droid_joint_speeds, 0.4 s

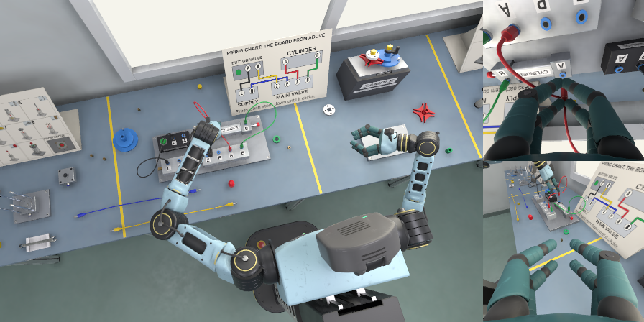R joints -3 24 31 129 91 -97 47, 399 -237 211, 40 79 -46, 89 -45 0, 18, tips 19 -17 131, 19 17 132, -19 17 131, -19 -17 131. L joints 62 52 -60 96 62 -76 -61, 590 255 122, 42 -7 -90, 17 98 0, 0, tips 19 4 132, 19 -7 133, -19 -6 132, -19 10 132. Torso joints 672. Base. Camera 112 247 1302, 27 -7 -96, -22 -98 0

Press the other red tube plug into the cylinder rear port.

[0.00, 0.00, 0.00, 0.00, 0.00, 0.00, 0.00, 0.84, 0.000, 0.000, 0.000, 0.000, 0.000, 0.000, 0.000, 0.000, 0.000, 0.000, 0.000, 0.000, 0.00, 0.00, 0.00, 0.00, 0.00, 0.00, 0.00, 1.00, 0.000, 0.000, 0.000, 0.000, 0.000, 0.000, 0.000, 0.000, 0.000, 0.000, 0.000, 0.000, 0.000, 0.000, 0.000, 0.000]
